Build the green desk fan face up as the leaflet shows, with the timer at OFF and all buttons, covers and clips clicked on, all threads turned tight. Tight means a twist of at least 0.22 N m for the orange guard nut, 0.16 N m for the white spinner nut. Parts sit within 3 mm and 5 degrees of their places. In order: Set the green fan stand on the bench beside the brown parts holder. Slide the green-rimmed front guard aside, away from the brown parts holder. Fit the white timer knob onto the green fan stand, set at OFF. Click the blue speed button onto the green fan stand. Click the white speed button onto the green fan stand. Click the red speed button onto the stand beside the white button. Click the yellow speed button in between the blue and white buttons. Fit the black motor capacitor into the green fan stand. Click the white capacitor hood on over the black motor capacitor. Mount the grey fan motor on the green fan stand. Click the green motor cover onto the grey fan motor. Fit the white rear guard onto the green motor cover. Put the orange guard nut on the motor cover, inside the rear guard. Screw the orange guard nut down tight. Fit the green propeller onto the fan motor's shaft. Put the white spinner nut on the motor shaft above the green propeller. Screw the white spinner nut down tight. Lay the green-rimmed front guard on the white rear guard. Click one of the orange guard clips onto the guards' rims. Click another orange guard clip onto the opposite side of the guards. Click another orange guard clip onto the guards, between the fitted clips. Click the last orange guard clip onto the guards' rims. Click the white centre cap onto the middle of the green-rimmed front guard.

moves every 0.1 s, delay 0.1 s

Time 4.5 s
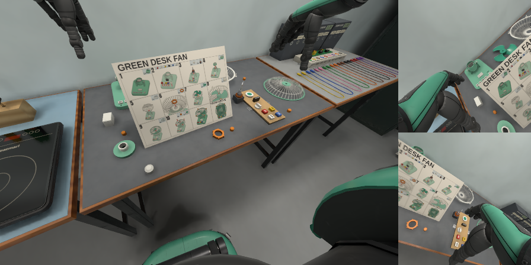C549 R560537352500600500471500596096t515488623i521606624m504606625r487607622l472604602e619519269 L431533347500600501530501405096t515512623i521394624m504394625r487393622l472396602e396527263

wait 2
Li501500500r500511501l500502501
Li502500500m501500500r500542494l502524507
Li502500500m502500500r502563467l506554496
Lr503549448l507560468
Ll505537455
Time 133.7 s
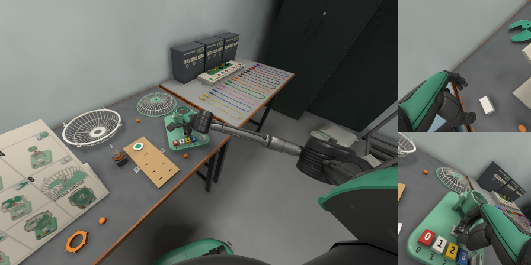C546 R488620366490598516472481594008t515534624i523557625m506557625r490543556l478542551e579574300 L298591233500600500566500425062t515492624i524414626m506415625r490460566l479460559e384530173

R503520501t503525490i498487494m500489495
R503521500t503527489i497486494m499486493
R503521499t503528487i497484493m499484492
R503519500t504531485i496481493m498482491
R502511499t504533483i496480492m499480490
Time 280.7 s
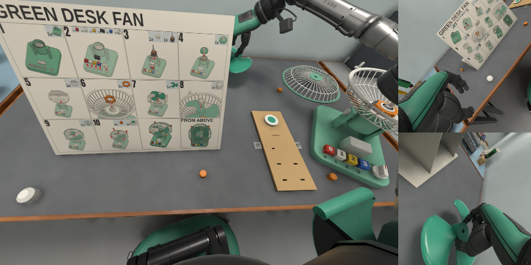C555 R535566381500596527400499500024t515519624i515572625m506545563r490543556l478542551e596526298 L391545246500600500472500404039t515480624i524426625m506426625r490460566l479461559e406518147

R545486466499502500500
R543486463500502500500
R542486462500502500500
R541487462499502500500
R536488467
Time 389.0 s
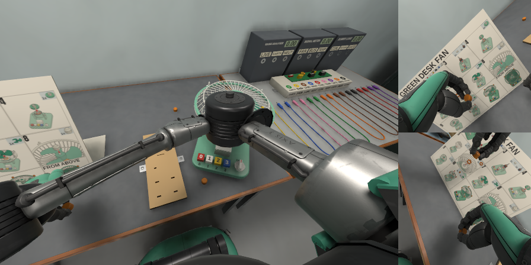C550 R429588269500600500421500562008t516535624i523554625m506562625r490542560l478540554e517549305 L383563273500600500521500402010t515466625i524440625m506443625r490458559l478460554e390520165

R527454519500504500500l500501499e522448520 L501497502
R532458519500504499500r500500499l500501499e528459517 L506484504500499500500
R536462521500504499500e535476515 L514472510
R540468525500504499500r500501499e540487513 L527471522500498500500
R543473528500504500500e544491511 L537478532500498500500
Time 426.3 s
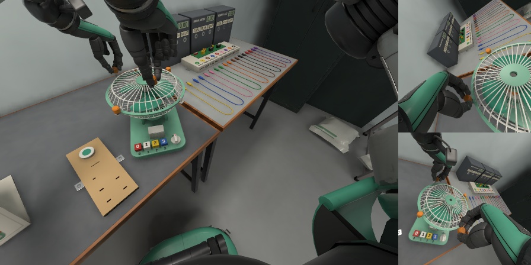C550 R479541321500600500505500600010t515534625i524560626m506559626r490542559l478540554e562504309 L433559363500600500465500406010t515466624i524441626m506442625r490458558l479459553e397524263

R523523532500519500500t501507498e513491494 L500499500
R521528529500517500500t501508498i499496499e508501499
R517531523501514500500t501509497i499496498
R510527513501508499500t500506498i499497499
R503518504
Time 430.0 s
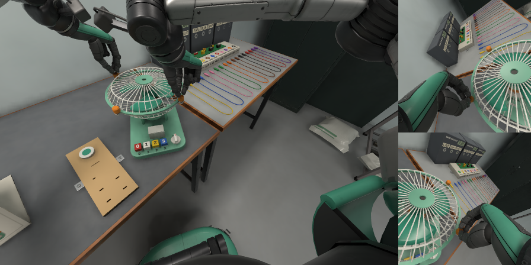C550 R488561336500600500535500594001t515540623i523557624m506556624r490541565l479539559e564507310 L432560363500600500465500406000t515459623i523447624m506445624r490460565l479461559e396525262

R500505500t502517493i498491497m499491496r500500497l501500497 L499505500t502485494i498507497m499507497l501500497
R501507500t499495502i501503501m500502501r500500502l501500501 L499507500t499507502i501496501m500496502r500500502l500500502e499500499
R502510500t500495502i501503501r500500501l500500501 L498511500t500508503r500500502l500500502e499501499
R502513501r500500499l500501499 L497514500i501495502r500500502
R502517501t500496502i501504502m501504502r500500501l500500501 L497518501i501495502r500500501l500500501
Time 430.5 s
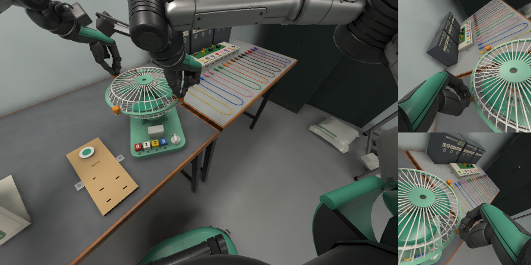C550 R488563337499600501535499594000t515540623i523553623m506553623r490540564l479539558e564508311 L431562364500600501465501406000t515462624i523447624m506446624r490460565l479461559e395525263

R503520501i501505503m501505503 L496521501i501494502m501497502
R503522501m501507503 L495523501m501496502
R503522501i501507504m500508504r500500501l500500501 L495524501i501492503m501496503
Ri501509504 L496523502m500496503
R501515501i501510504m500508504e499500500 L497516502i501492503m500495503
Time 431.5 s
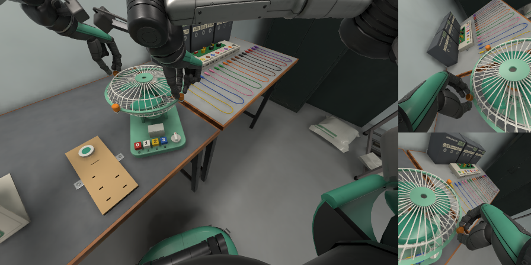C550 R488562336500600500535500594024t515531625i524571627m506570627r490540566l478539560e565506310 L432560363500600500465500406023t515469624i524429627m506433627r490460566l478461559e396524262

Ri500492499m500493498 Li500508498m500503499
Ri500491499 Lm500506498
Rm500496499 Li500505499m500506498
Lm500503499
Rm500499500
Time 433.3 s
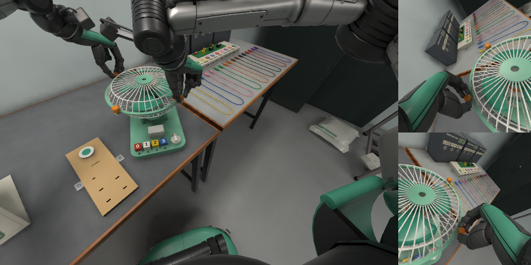C550 R489565337500600500535500594012t515533625i524560626m506560626r490540566l478539560e565508310 L432564364500600500465500406013t515467624i524439625m506440625r490460566l479461559e396525262

R500504499t501512496i498493498m500496498r500500498l500500498 L500504501t501494498i499502499m500502499r500500499
R499505498t502518494i498490497m500494497r500500497l501500497 L501504502t501487496i499504498m500504497r500500497l500500498
R498505496t502519493i498490496m500493496r500500497 L501504503t502482494i499506497m500506497l500500497
R498505495t502518494m500493497r500500497l501501497 L502504504i499506498r500500497
R497505495t502516495i498488496r500500497 L502504505r500500497l501500497
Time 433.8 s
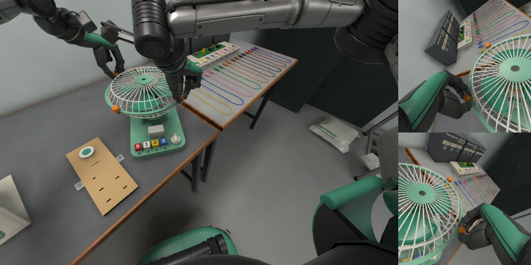C550 R489565337500600501536499593009t515536624i524560626m506559625r490540563l479539557e565508311 L432565365500600500465500406010t515467624i523442624m506442624r490460564l479461558e397526263

R497505495m499491496r500500497l500500498 L503504506i499504499r500500497
R497505495t502514495i498488496r500500497l500500498 Lt502482494m500503499r500500497l501499498
Li499502499r500500497l500500498
Ri497487496r500501497l500501498
Lt503481494r500499498l500499498
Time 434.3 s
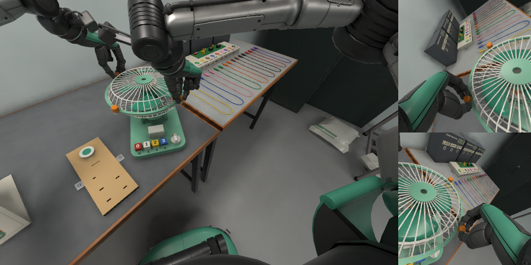C550 R488565335500600501536499593007t515538624i525563626m505559625r490540559l479540553e564508311 L432565366500600500465500406010t514469624i523444624m506444624r491460560l479460554e398526265

hold
Rt502512496r499501499l500501499
Lt504481494i500502500r499499499l500499499
R497505497 L502504504
R497505496i497486495m501493497r500502499 L502504505
L502504505r500499499l500499499
hold
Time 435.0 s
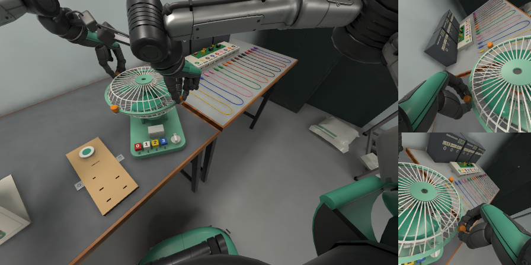C550 R488565335500600501536499593007t515538624i525563626m505559625r490542556l478542551e564508311 L432565367500600500465500406010t514469624i523444624m506444624r490459557l479459551e398526265

hold
R499502501t501510497i497486496m500494498 L500501500t504482495i500501500m499501499r500499499
R500500504t501506498i497488497m500496499 L499499497t503485496i500499501m499500500
R500499504t501505498i497489497m500497499 L499499498t503491498i500498501m500499501
R500499502t501506498i498491497m500499499 Lt501496499i500498500m500499500r500500501l500501501
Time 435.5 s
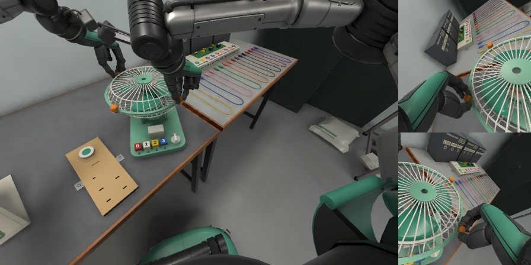C550 R488565335500600500535500594009t515535624i524561626m506558625r490543556l478542551e564508311 L432564365500600500465500406010t515466624i524441625m506441625r490457556l478458551e398526264

R500498501t501507498 L500498500r500501502l500501502
R500496500t501504499i499495498m501501500r500499501l501500501 L500496500i500501499m500501499r500501503l501501503
R500493500r500499503l501499502 L500493500r500501503
R500491500r500499503 L501491500l501501502
Rl500499502 Li500501500
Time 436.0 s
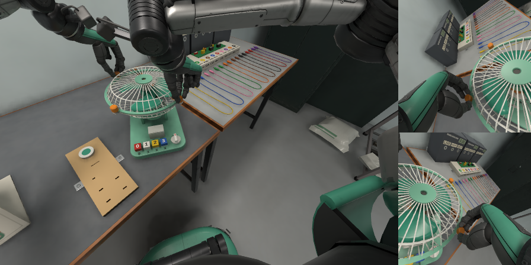C550 R488563335500600500535500594009t515535624i524559625m507559625r490542558l479541553e565508310 L432563365500600500465500406011t515467624i524440625m506441624r490459559l479459554e398525263

Rt500503499i500499500m499499499r500499501 Li500501500
Rm499499500r500499501 Lr500500501
Rt499497501i501502501m500499501r500498507l501499506 Lt499502501i500500501m500500501r500501506l500501505
Rt500499500i500501500m500500501r500499506l501499505 Li500499500m500499500
Rt500501500m500500499r500500502l500500502 Lt500499500i499500500m501500500r500500502l500500502
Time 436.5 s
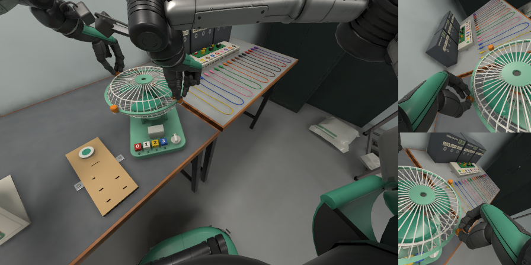C550 R488563335500600500535500594005t515537624i524557625m506558625r490540565l479539558e565507310 L432562365500600500465500406009t515465624i524440625m506441625r490460565l479461558e398525264

Rt500499500i500502500m500502499r500501500 Lt500501500i500499500m500498500r500500501l500500501
R500499500t500493501i500507501m500506500r500500501l500500501 Lt500505500i500495500m500495500
Rt500489501i500509501m500509501 L500499500t500509501i500493501m500492501
Rt500490501i500508501 Li500494500
Ri500504500 L500499500
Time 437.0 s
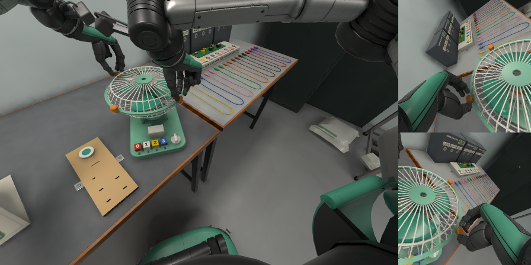C550 R488562335500600500535500594022t515529625i524566626m506566625r490540566l479539559e565507310 L432562365500600500465500406023t515472625i523434626m506434625r490460565l479461559e398525264

Rt500498500 Lt500502500
hold
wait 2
R500499500 L500499500
R500494499 L500494500
R502488500500499500500 L499488498t500502500i500498500m500498500
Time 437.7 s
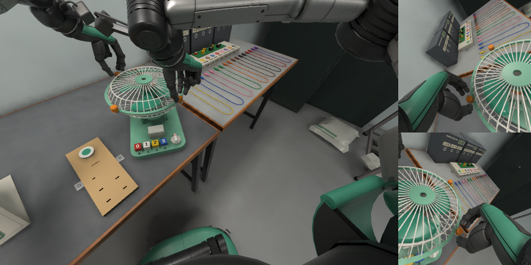C550 R488562335500600500535500594025t515527625i524567625m506567625r490540566l479539560e564507310 L432561365500600500465500406025t515474625i523433625m506433626r490460565l479461559e398525264

R510479503500493500500 L496480487t500508500i500492500m500492500
R519474507500486500500 L491477474500499500500t500513500i500487500m500487500
R526476509500482501500e542498486 L486487461500497500500e471493466
R529482510501481500500 L482503452500497500500e466499457
R530488511501480500500 L480516448499497500500
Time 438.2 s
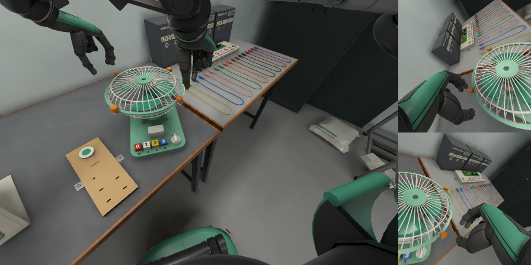C550 R496552339500600500516500599025t515527625i524567625m506567625r490540566l479539560e575505307 L428554354500600501467501406050t515486625i524420625m506420626r490460566l479461559e391522256

R530490512500480500500 L480522449499497500500
R531491512500480500500 L482527451499496500500
R533491512500480500500 L483529452499496500500
R533491512500482500500 L483532454499497500500
R530492511500486500500 L484536457499497499500
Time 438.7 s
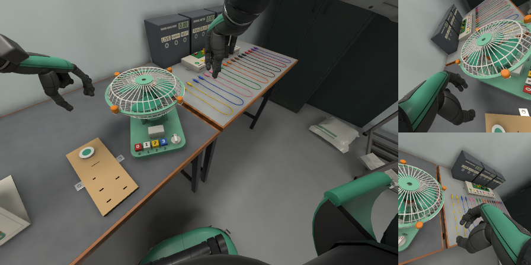C550 R514547345500600500477500597025t515527625i524567625m506567625r490540566l479539560e600514295 L417568326499600501474501404052t515487625i524420625m506419626r490460566l479461559e375528226

R519495507500492500500 L486542462499497499500
L488546469499497500500
R500500501500499499500 L491548478499497500500
L494546487
L498535494
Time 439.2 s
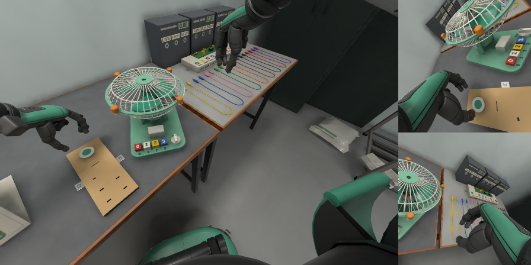C550 R519545347500600500470500595025t515527625i524567625m506567625r490540566l479539560e604516292 L412589312500600500478500402052t515487625i524420625m506419626r490460566l479461559e373533212

L500521498
L500508500
L500502500
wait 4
L500499500
hold
L499499500
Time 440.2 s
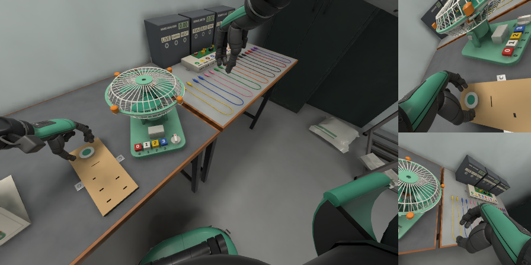C550 R519545347500600500470500595025t515527625i524567625m506567625r490540566l479539560e604516292 L412597311500600500478500402052t515487625i524420625m506419626r490460566l479461559e373536211

hold
hold
L499502503500499500500
L498504505e500498506
L498509503
L499512501
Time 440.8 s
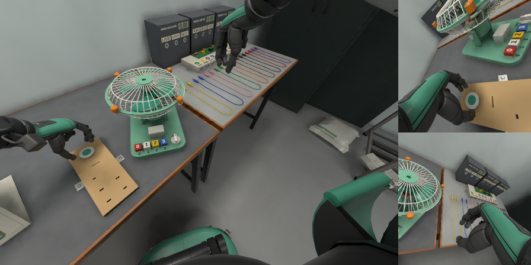C550 R519545347500600500470500595025t515527625i524567625m506567625r490540566l479539560e604516292 L411598312500600500479500402052t515487625i524420625m506419626r490460566l479461559e373535212

L500515500
L500514499t500495500i500503500m500503500
L501509499t500493500i500508500m500509500
L500504500i500510500m500506500
Lt500495500i500505500m500506500
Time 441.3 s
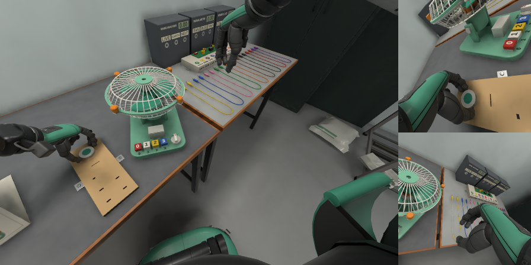C550 R519545347500600500470500595025t515527625i524567625m506567625r490540566l479539560e604516292 L411604312500600500479500402045t515483625i524423625m506423626r490460566l479461559e373536213

Lt500499499i500499500m500501499
Lt500494499i500501500m500503499
Lt501489498i499504499m500505498r500500497l500500497
Lt501487498i499506499m500506498l501500497
Lt501492499i500504499m500504499r500500497
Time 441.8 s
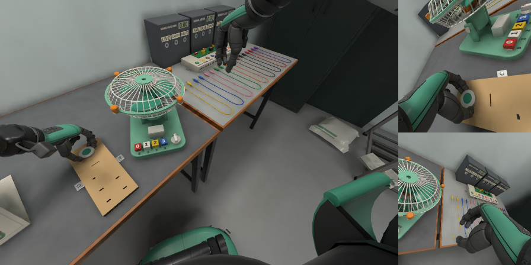C550 R519545347500600500470500595025t515527625i524567625m506567625r490540566l479539560e604516292 L411604313500600500479500402038t515480624i523427625m506427625r491460564l479461558e373536213

L500495500i500504499m500505499r500500497l501499498
L500491500t500492499l501499498
L500492500r499500497l500500498
Lr499500497l500500498
hold
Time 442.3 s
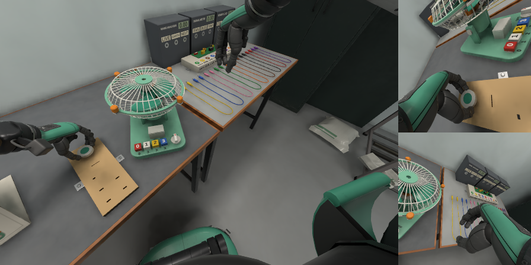C550 R519545347500600500470500595025t515527625i524567625m506567625r490540566l479539560e604516292 L411602313500600500479500402038t515480624i524427625m507428625r490460559l479460554e373536213

Lr500499498l500499498
L501497500
L502483501
L503467502r500499499l500499499
L506455505
L510451507500501500500
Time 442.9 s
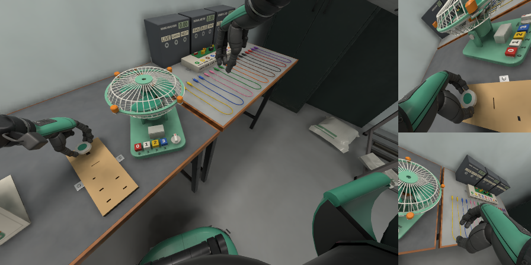C550 R519545347500600500470500595025t515527625i524567625m506567625r490540566l479539560e604516292 L412593313500600500479500402037t515480624i524427625m507428625r490459557l478459551e373534212

L516451511m500504500r500499499e501487515
L520453515
L525456519
L528460521500501500500
L531463523
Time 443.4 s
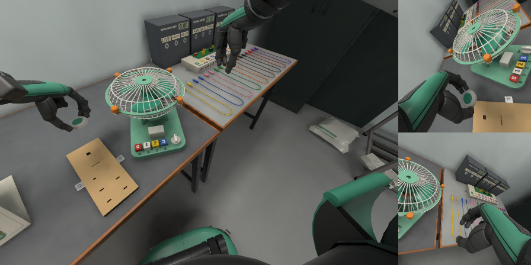C550 R519546348500600500470500595025t515527625i524567625m506567625r490540566l479539560e604516292 L420571320500600500478500402038t515480624i524427625m507428626r490458556l478458551e374529221

L533466525500501500500e513484540
L535469526e516483540
L537472527e520484541
L538475528e523485540
L539477529501501500500e527486540
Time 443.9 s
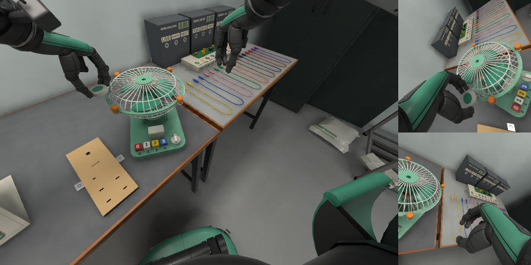C550 R519545347500600500470500595025t515527625i524567625m506567625r490540566l479539560e604516292 L437554332500600500477500403037t515480624i524427625m507428626r490458556l478458551e382521242

L540480530e530486538
L540486529t501489498i499504500m500505498r499499500e532487535
L534502524500500500500t501488498i499505500
L526515519t501487498m499506498
L513521510i500506499
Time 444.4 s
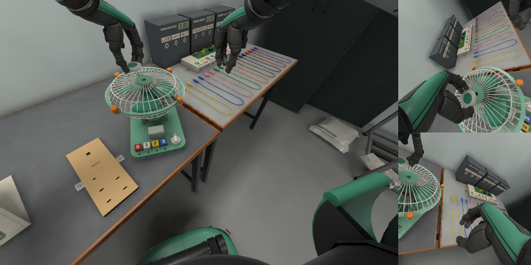C550 R519546348500600500470500595025t515527625i524567625m506567625r490540566l479539560e603516292 L459548348500600499476499403037t515480624i523427625m507428625r490457556l478458551e398516263

L504515504t500490498i500505499m500505498
L499507500t500492499m500504499
Li499504499
hold
Lt500491498
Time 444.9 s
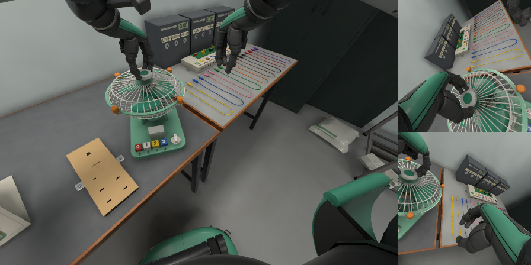C550 R519546348500600500470500595025t515527625i524567625m506567625r490540566l479539560e604516292 L461553350500600500476500403037t515480625i524427625m506428625r489457556l478458551e399518263

L500500500
L497500501499501500500
L495500502497501500500
L496503502
L499507501
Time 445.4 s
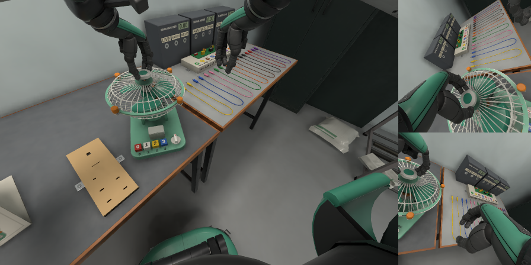C550 R519546348500600500470500595025t515527625i524567625m506567625r490540566l479539560e604516292 L460553351500600497475497403037t515480624i523427625m506428625r489457556l478458551e399518264

L500509500
L500508500
hold
hold
hold
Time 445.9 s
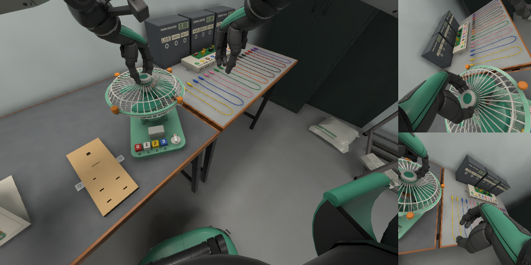C550 R519546348500600500470500595025t515527625i524567625m506567625r490540566l479539560e604516292 L459557351500600497475497403037t515480624i523427625m506428625r489457556l478458551e399520264

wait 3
Lt500493499i500503500m500503499
Lt500498500i500501500m500501500
Lt500501500i500499500m500499500
Lt500501500i500499500m500499500
Lt500502500i500498500m500498500
Lt500502500i500497500m500497500
Lt500503500
Lt500502500m500497500r500502503l501502502
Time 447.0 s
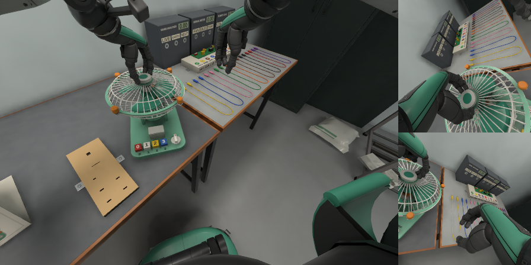C550 R519546348500600500470500595025t515527625i524567625m506567625r490540566l479539560e604516292 L459557351500600497475497403045t515484624i523423625m506424625r489457556l478458551e399520264

L500498500t500501500r501503504l501503503
L500494500r500502506l500502505
L500489501i500499500
L502491506l501500503
L503496513500500501500r500500502l501500502
